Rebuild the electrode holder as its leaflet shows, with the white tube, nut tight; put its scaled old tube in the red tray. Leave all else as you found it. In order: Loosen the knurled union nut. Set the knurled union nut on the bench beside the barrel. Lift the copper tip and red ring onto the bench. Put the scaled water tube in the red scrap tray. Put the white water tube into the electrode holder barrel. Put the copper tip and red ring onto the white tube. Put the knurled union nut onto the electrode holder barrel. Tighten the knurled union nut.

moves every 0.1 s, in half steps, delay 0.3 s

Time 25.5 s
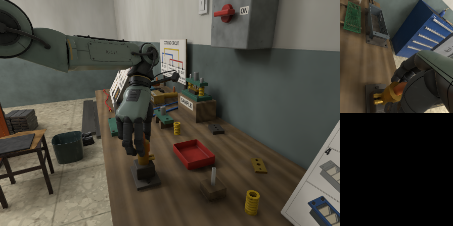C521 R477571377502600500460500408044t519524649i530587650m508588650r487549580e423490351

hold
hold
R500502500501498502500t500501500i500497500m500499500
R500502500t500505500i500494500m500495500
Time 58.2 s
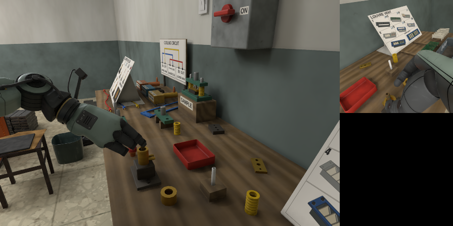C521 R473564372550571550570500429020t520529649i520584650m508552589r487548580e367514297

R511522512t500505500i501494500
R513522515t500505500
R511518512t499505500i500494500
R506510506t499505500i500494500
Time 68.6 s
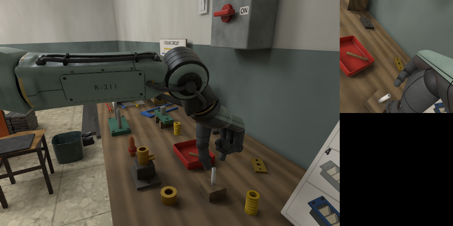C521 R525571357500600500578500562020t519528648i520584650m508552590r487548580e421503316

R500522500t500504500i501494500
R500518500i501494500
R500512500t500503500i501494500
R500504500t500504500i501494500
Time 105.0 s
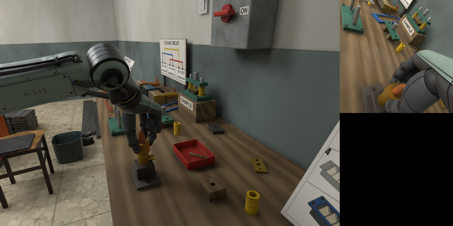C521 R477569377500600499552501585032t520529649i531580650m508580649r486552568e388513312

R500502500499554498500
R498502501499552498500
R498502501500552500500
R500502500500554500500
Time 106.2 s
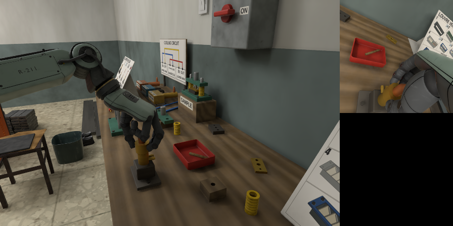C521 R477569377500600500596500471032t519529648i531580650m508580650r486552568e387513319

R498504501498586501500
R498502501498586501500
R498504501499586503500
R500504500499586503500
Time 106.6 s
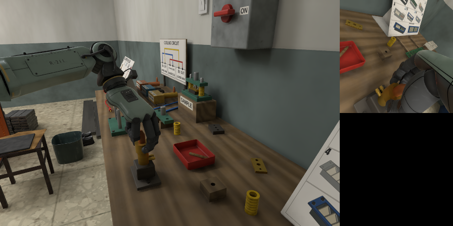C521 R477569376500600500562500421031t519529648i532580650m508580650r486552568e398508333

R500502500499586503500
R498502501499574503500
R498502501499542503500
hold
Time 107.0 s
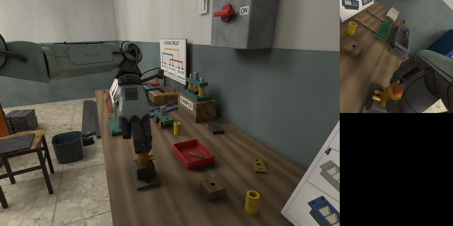C521 R477569376500600500501500400031t519530648i532580650m508580650r486552568e413498346

R498502501
hold
Rt503520495i498489497m500491497
Rt500505499i499497499m500498499
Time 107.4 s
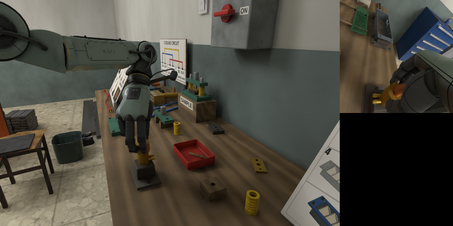C521 R477569376500600500483500401031t520530648i532580650m508580650r486552568e418495349

Rt500499500i500501500m500501500
R500502500500498500500
R500502500500494500500t500499500
R498500501500488500500t500499500i500501500m500501500
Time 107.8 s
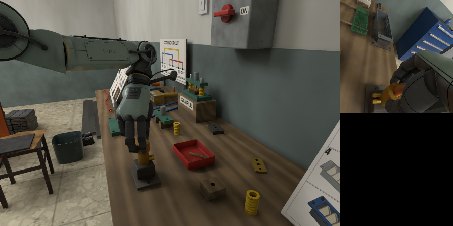C521 R477569376499600500483500401034t520528649i532581650m508582650r486552568e418494349

R500500500500474500500t500497500i500503500m500503500
R500500500502448499500t500495500i499506500m500506500r500498504
R500500500502426499500t500497500m500506500r500499506
R497500499500416500500t500499500i499503500m500503500r500499506
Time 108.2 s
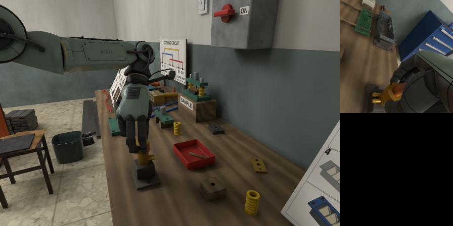C521 R477569376499600499494499400038t520526649i532583650m508584650r486552568e415497347

R497500499499414498500t500501500r500499507
R500500500501414497500m501499500
R500502500502414499500r500498505
R500500500501416497500
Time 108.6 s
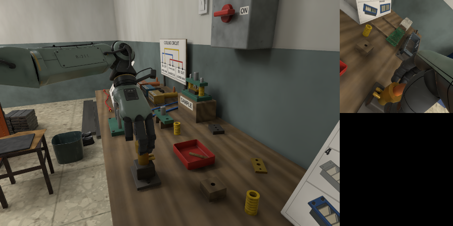C521 R477569377499600500552500415046t520524649i531588650m508589650r487550575e401506336

R499500498501420497500
R499500498502426499500
R499500498502430499500
R502500499502436499500
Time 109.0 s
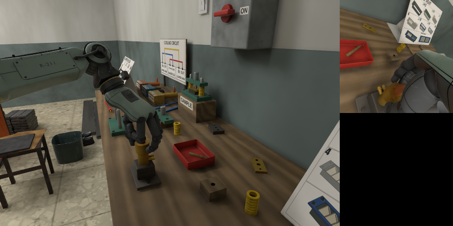C521 R477569377499600499593500463045t520524649i531588650m509588650r487548579e389512321

R502500499502440499500
R500500500502444499500
R500500500503446498500
R500500500502446499500
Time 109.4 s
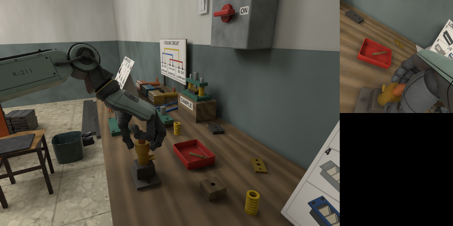C521 R477569377499600498599501512045t520524649i531588650m509588650r487548580e383514313

R502498499502448499500
R502498499503448501500
R502500499501448502500
R502500499500448500500
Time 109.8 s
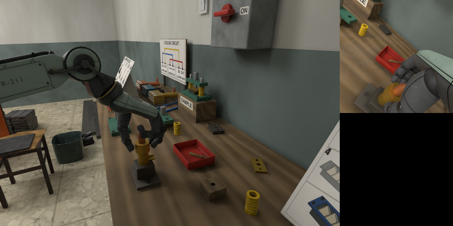C521 R477569377501600499586500551045t520524649i531588650m509588650r487548580e381514310

R500500500500446500500
R500502500501444502500
R502500499501440502500
R502500499501434502500
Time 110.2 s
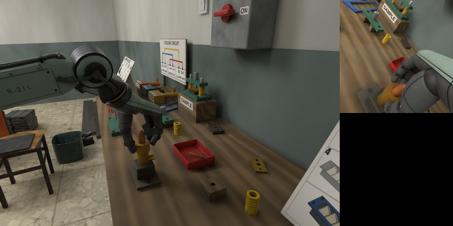C521 R477569377501600499559500581045t520524649i531588650m509588650r487548580e385514311

R500500500500430500500
R500500500498426501500
R500500500499420503500
R500500500499416503500
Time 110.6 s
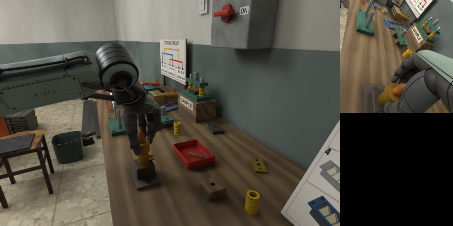C521 R477569377501600500513500599045t520524649i531588650m509588650r487548580e397512315

R502500499498412501500
R502500499498410501500
R500498500498410501500
R498498501497412502500
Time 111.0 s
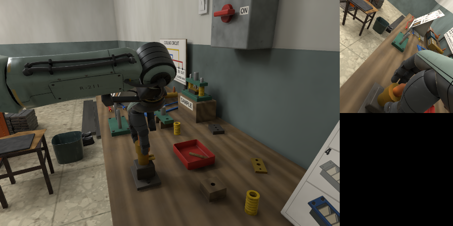C521 R477569377501600501451500587045t520524649i531588650m509588650r487548580e416505322

R498498501497412502500
R500498500498410501500
R500498500497410499500
R500498500496410500500
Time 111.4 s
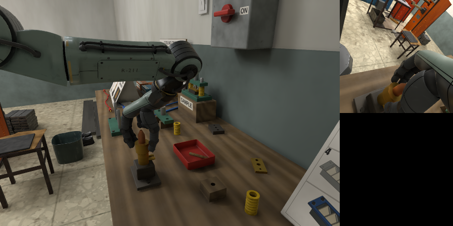C521 R477569377501600502407500537045t520524649i531588650m509588650r487548580e432493333

R500498500496410500500
R498498501497428499500
R497498499497466499500
hold
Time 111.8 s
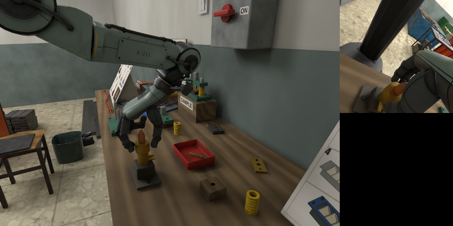C521 R477569377499600502405500469045t520524649i531588650m509588650r487548580e438482347

R501500497
hold
R500500500499500498500
hold
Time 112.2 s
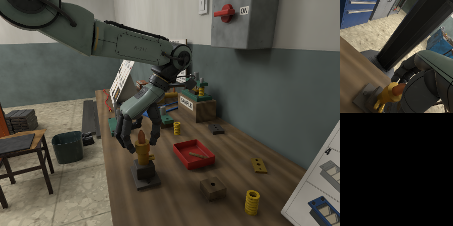C521 R477569377499600501411500455045t520524649i531588650m509588650r487548580e437482349

hold
hold
hold
Rt500501500i500498500m500498500
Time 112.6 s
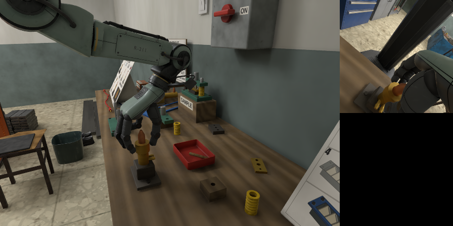C521 R477569377500600500411500455045t520524649i531588650m509588650r487548580e436482349

R500500500498502501500t500505500i500495500m500495500
hold
R502500499500504500500t500504500i500495500m500495500
R502500499500512500500t500499500i500495500m500495500
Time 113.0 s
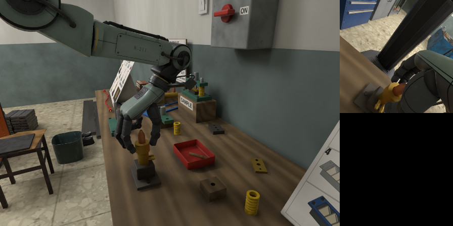C521 R477569376500600500410500456041t520526649i531586650m509586650r487548580e437482349

R500500500500526500500i500498500m499500500
R502500499500554500500t501511498i499496499m499495498r500500499
R502500499502578499500t502523494i499491497m499490496r500500497
R502500499502588499500t502528492i498487496m500487495r500500496
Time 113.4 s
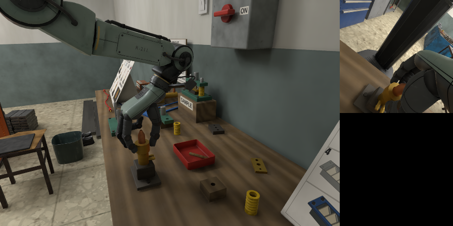C521 R477569376499600499406499466037t519526649i531582650m508582650r487548580e438481348

R500500500500590500500t502528492i498485496m500486495
R500500500500588500500r500500496
R500498500502588499500
R500500500502588499500r500500497
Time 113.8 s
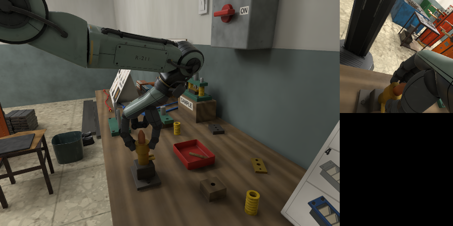C521 R477569376500600499404500528032t519530648i531582650m508582649r487548576e434490336

R500500500502590499500r500501497
R500500500502590499500
R500500500502588499500r500501497
R500500500502584499500
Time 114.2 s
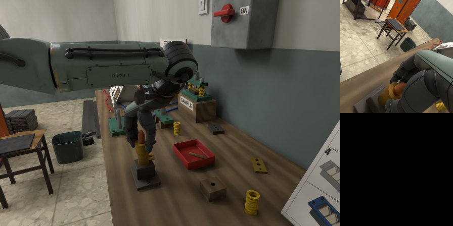C521 R477569376500600499443501583032t519530648i531582650m508581649r487548572e419503324

R500500500502582499500r500501498
R500498500502576499500
R501498502499570498500
R501500502499566498500t503528491r500502499
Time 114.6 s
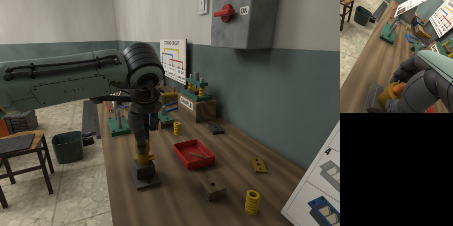C521 R477570376499600500506500600032t519530648i531581650m508581649r487550569e400511316

R500498500502562499500
R500498500502558499500
R501500502499554498500
R501498502499552498500
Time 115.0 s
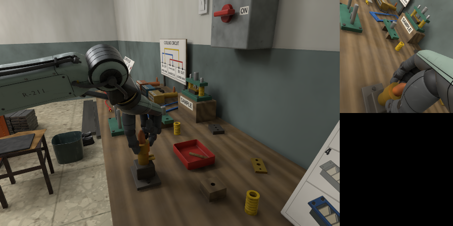C521 R477570376499600500554500584032t520530648i531581650m508581650r486552568e387514312

R500498500500552500500
R500500500500552500500
R500498500500552500500
R500498500500552500500
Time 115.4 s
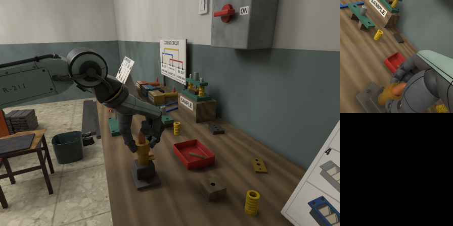C521 R477570376500600500583500555032t520530648i531581650m508581649r487552568e381514310

R501500502500554500500
R501500502500556500500
R500500500498558501500
R500500500498564501500
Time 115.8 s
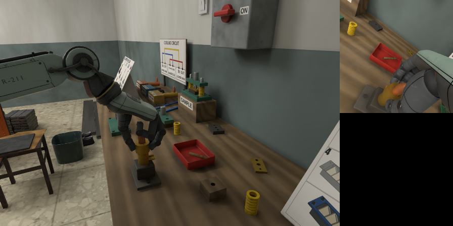C521 R477570376500600501598500518032t520530648i531581650m508581649r487552568e381514311

R503500501498568501500
R502500499498572501500
R500500500498580501500
R500500500499584503500
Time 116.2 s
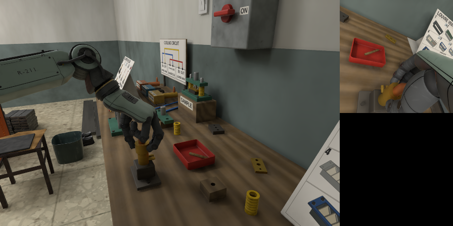C521 R477570377501600501596500471032t519530648i531581650m508581649r487552568e387513319

R502500499499586503500
R500500500498588504500
R500500500498588504500
R502500499499584503500
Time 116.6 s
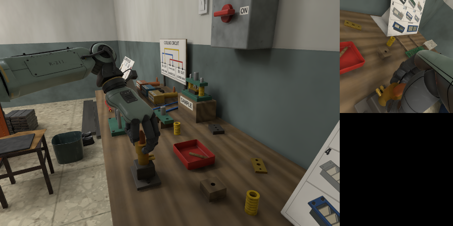C521 R477570377502600501560500420032t519530648i531581650m508581649r487552568e398508333

R502500499500584504500
R500500500500570504500
R500500500500538504500
hold
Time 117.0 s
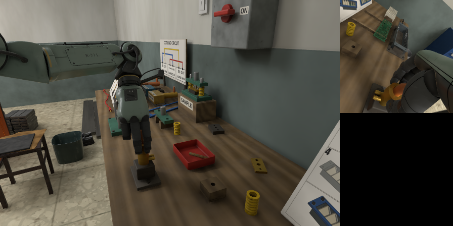C521 R477570377502600500499500400032t518530648i531581650m508581650r487552568e413498346

hold
Rt505524494i498488497m500488496
R499500498501498502500t502510498i499495499m500495499
Rt499500500i500500499m500501500
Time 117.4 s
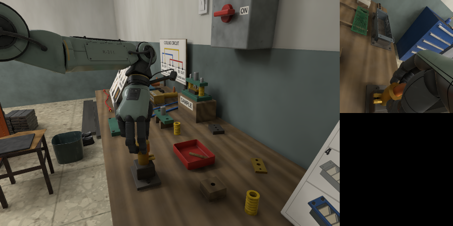C521 R477570377501600500483500402032t518530648i531581650m508581650r487552568e418495349

R500500500500496500500t499500500i500501500
R500500500500490500500t499500500m500501500
R500500500500478500500t499500499i500501500
R500500500500452500500t499498500i500502500m500502500
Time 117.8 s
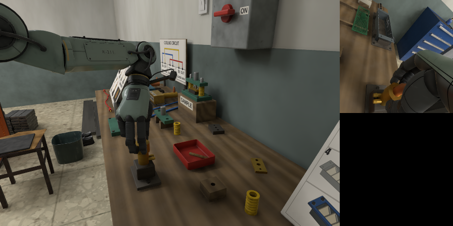C521 R477570377500600500485500401036t519528649i531583650m508583650r487552568e417495348

R500500500500428500500t500496500i500504500m500505500r500499502
R497500499500418500500t501496500m500505499r500498506
R496502498500414500500t501498500m500503500r500499506
R499502498499412498500r500499507
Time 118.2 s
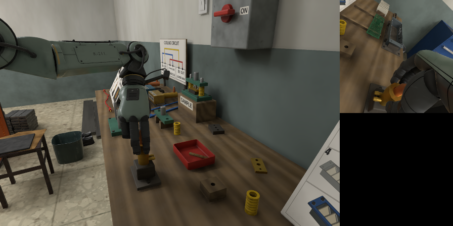C521 R477569377500600500519500402040t518526648i531585650m508586650r487552568e409501343

R499500498501414497500m500499500r500499506
R499500498502416499500r500498505
R499500498502420499500
R500500500501426497500
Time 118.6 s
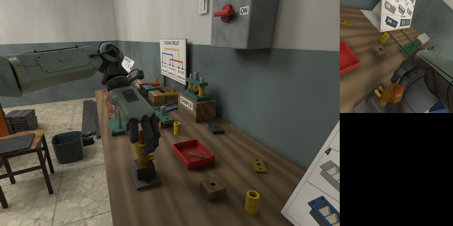C521 R477569377499600500575500434045t519524648i531587650m508589650r487550576e395510329

R500502500501430497500r500500501
R499502498502434499500
R499502498503438501500
R500500500502444499500
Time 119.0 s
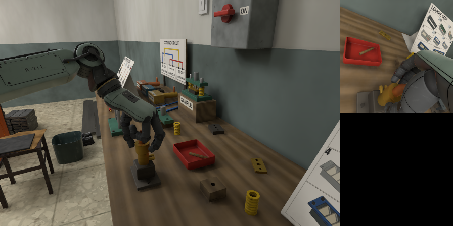C521 R477569376500600499599500486044t519524648i531587650m508588650r487548579e385513316

R500500500502448499500
R500502500503448501500
R500500500503448501500
R500500500502448499500
